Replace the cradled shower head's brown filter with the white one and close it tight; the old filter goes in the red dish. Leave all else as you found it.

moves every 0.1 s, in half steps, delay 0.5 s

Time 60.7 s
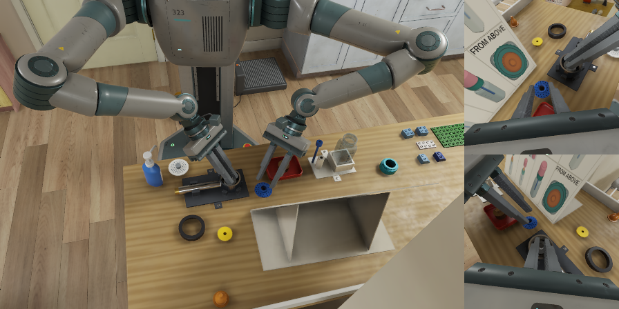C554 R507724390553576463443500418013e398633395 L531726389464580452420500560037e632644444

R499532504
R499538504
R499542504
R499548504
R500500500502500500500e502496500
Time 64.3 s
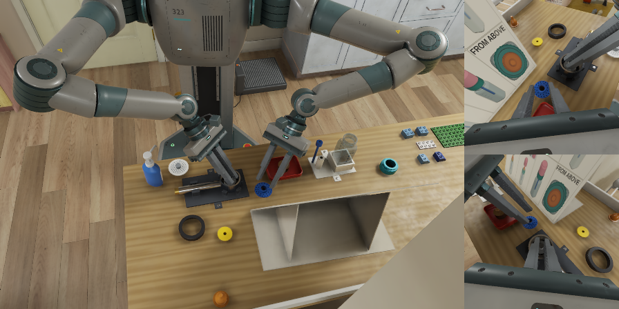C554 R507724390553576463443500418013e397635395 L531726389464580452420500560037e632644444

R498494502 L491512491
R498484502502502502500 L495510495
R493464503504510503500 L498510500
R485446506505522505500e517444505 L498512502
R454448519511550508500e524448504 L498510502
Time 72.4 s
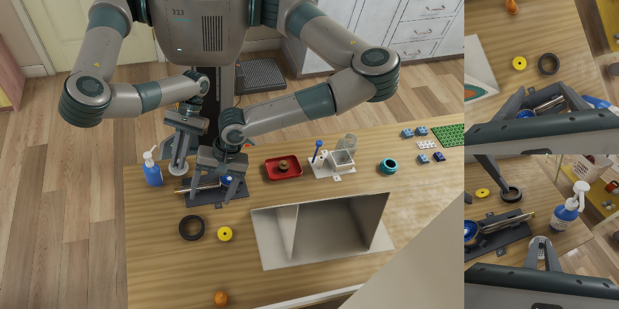C554 R462730405478578442407500536015e420644392 L488720369479596483403478495088e581630401

R611442479514454498500e499434508
R621460476512452498500e509452505
R628474473512450498500e515470504
R626488473510452498500e524486504
R618498472509456495500e520500501
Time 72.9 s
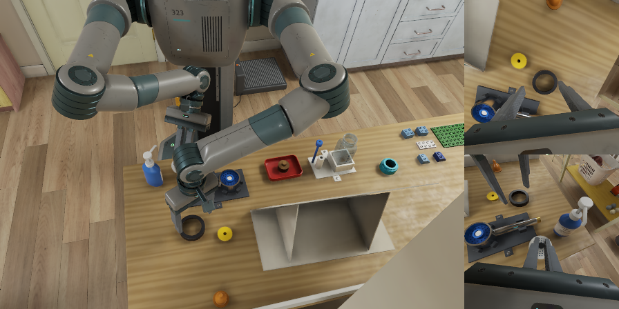C554 R467723403483580443404499528015e419635393 L478726356497600499425497434088e554633392

R596506479505464495500
R572508483503472496500
R544506491
R521504495500492498500
hold
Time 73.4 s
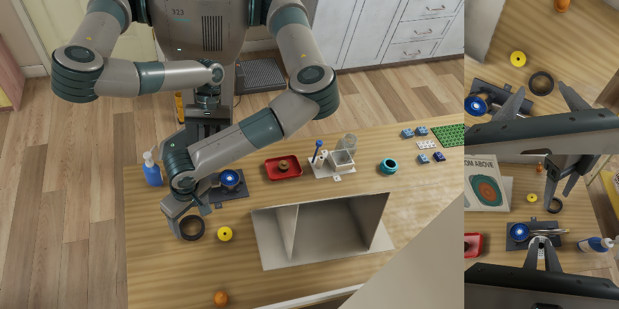C554 R489716398499586448400497497015e422626394 L477727355500600500431500427088e550634392

R502500502
hold
hold
hold
hold
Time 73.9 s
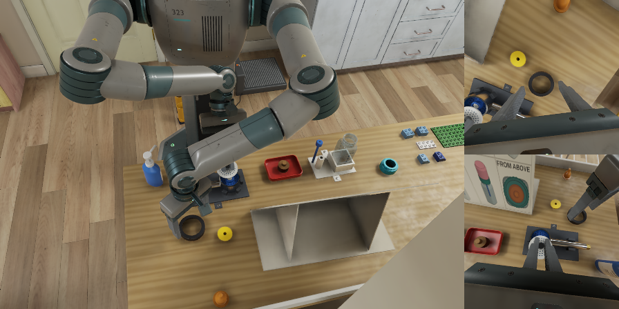C554 R503717394510587451402500480015e425627394 L477727355500600500431500428088e550634392

R500498502 L502498500
hold
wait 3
R500498500
R503498496
R504500490
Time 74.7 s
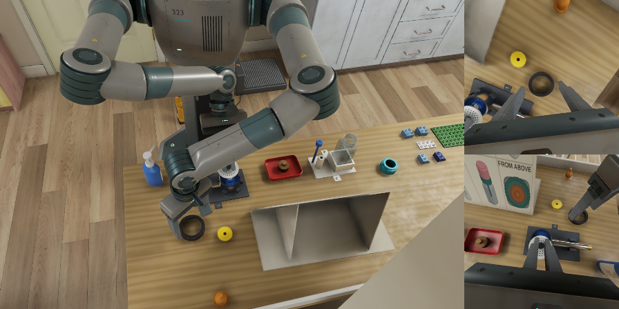C554 R503717394510587451402500479015e425627394 L477727354500600500431500428088e550634392

R504500488
R502500486
R502500486
R502500486
R502502486
R502504488
R502506488
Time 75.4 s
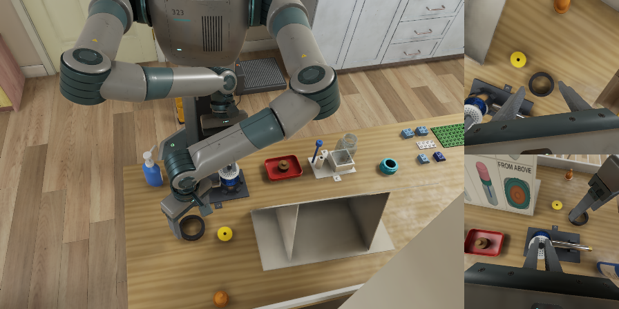C554 R504717393510587451402500479015e425627394 L477727354500600500431500428088e550634392

R502506490
R501506492498500500500
R501504496494500499500
R500504498490500498500
R500502502486500498500e510504500
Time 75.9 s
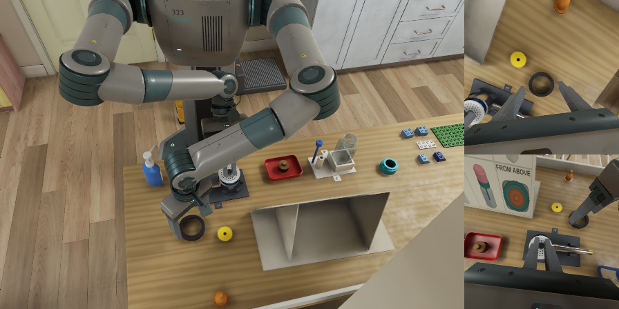C554 R504718390510587452402500479015e424628394 L477727354500600500431500428088e550634392

R499502504486500496500
R499502506484500498500
R499504506484500498500
R499504506486500498500
R499504504
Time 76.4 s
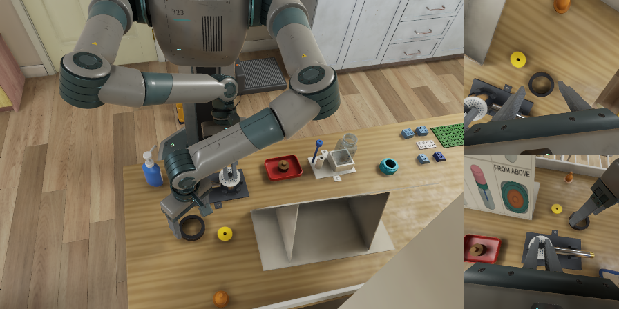C554 R505719388511586450402500479015e425629394 L477727354500600500431500428088e550634392

R500504502496500499500
hold
R500502502
hold
R500498502500500500500
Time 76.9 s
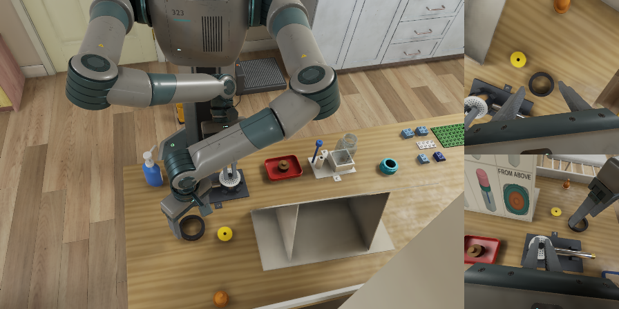C554 R505720389512580441402500479015e428631394 L477727354500600500431500428088e550634392

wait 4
R500498502500500500514 L502508502
L504518503
L504530503
R500494502 L502534500
R500476502 L500532500
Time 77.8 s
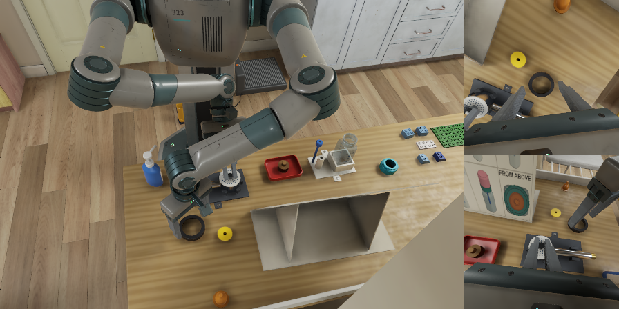C554 R505720389513578439402500479015e429631394 L477727354500600500431500428088e550634392

R496448501500502498500 L500524502
R486412500501504496500e466438509 L499514504
R472386498501508494500e449416514 L499508504500500498460
R453372493501510492500 L500502502500500498460
R433370491501510492540 L500500502500500500460
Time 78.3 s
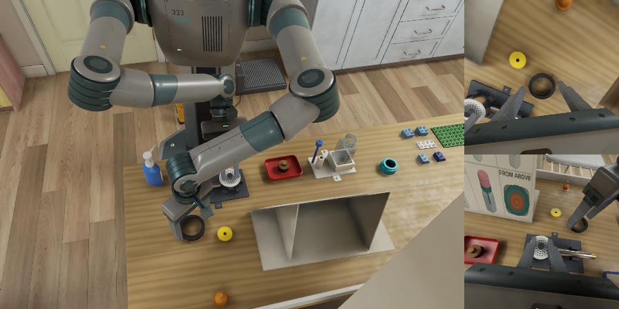C554 R505720389513578439402500479029e429631394 L478730354500600500431500428088e550636392

R413378486501512492540 L500500502500500500490
R400388482499512492540e365432534 L500500502500500500490
R390398481499512492519e354444540 L500500502500500500490
R382408479500512490500e344452551 L500496502
R374418478502512490500e337466560 L501474504
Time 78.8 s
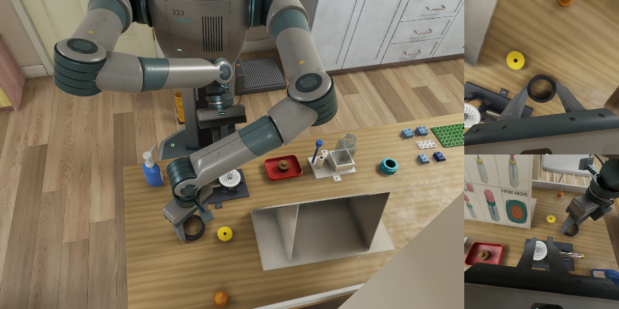C554 R502705388513578439402503482029e422620395 L478734354500600500431500428072e549638391

R370426478502512490500e336478567 L504450511500498500500
R366432477501512492500e334490575 L521422532500496500500
R364440479499512492500e337502582 L540410557500494500500
R362448476499512492500e340516588 L560416584500494500500
R360456476499512492500e343524597 L575432603500492500500
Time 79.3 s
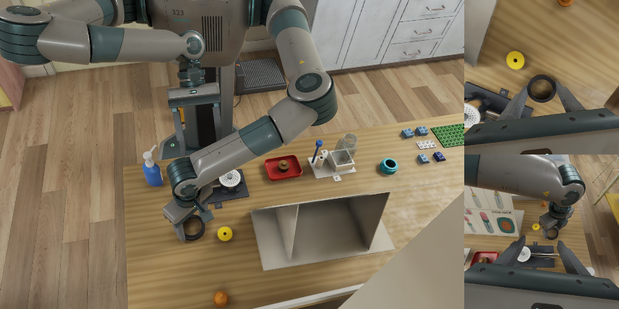C554 R483683384513578438401509490084e397607402 L478734354500600500431500428072e549638392

R356464474501512492500e352536602 L583454616502492498500
R354472473501512492500e362546606 L586470621502492498500
R360480474501510492500e376552606 L585486619
R368488477499510492500e393554601 L580496610502494500500
R389496483499508494500 L567506591502494500500
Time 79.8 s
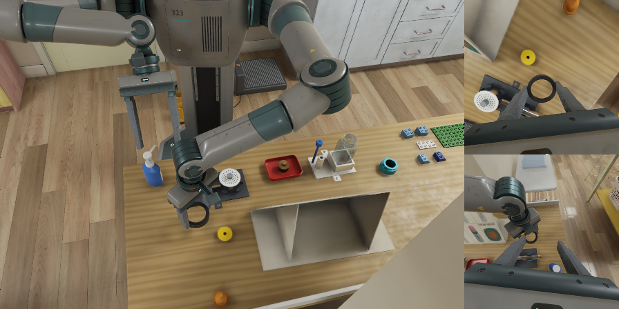C554 R457671380513577438401515497084e365604417 L482722361500600499433499426072e557629394

R415500487499508496500 L550508569
R449502492 L532508543
hold
hold
R498498502
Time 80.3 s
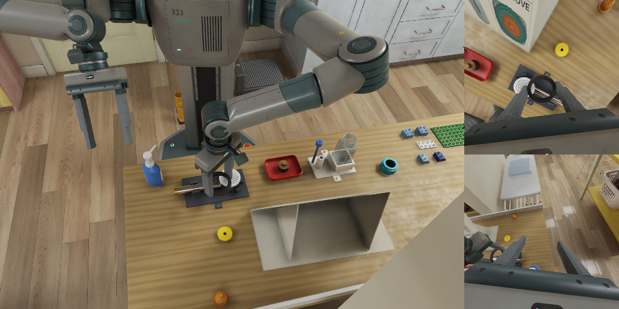C554 R432666375514577438402520504084e339612437 L496716380500600499436499423072e576621401

hold
hold
R502498502
hold
R504498501
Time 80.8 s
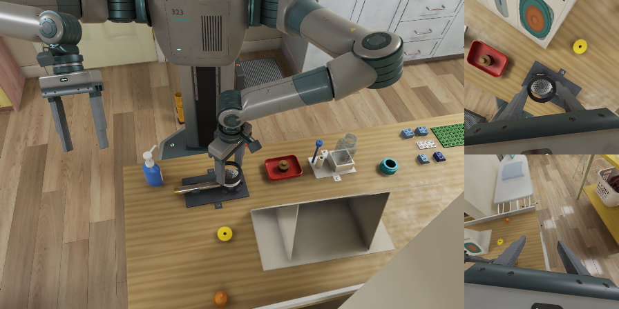C554 R419666372513576437403523507084e331617445 L504717391500600500438500422072e583621403

hold
hold
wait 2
L502502500503500505500
L504504499507500507500
L506508499510500512500
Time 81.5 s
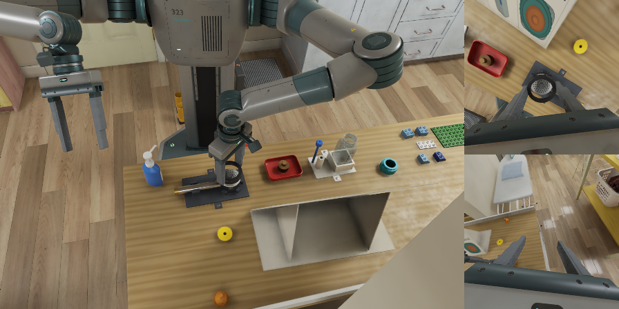C554 R419666372513576437403523507084e331617445 L504717391500600500438500422072e583621403

R504498503 L506508499510500514500
L506510499510500516500
L506510499510500514500
L504512499
L502512500
L497510504
